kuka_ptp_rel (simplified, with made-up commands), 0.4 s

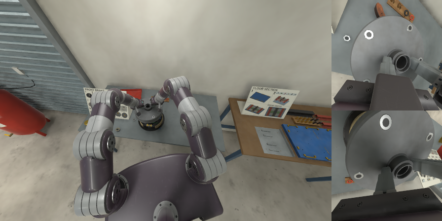R joints -6 54 17 75 57 22 -49, 611 -58 258, 31 36 -88, -13 93 33, 0. L joints -10 53 20 70 52 21 -40, 613 25 259, 32 -35 -88, -11 -94 33, 0. Torso joints 984. Base. Camera 28 -20 990, 56 -15 -81, -25 -97 0

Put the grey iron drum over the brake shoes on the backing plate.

R: PTP_REL {A1 0.09, A2 0.82, A3 -0.62, A4 -0.52, A5 -0.85, A6 0.29, A7 0.87}
R: GRIP(0.3)
L: PTP_REL {A1 0.02, A2 0.88, A3 -0.72, A4 -0.49, A5 -0.90, A6 0.28, A7 0.96}
